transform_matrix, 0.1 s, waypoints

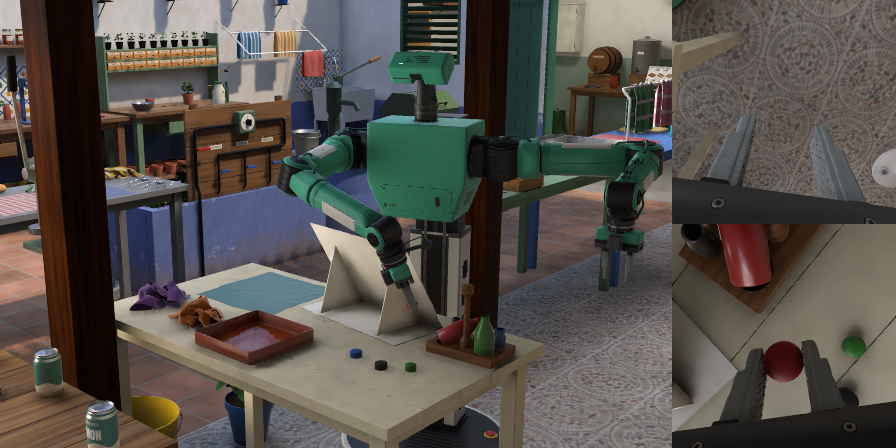R 582 155 148, -19 30 -94, 85 53 -1, 28. L 382 637 230, -1 0 -100, 18 98 0, 44. Base. Camera 2605 886 887, -88 -41 -24, -42 91 -1
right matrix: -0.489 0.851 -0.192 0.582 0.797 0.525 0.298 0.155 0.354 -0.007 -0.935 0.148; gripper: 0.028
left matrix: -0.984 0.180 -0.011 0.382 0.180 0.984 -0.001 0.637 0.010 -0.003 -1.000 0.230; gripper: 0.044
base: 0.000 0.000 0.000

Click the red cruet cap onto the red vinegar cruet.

right matrix: -0.485 0.851 -0.203 0.599 0.791 0.526 0.313 0.141 0.373 -0.008 -0.928 0.128; gripper: 0.001
left matrix: -0.986 0.165 -0.011 0.382 0.165 0.986 0.001 0.638 0.011 -0.001 -1.000 0.230
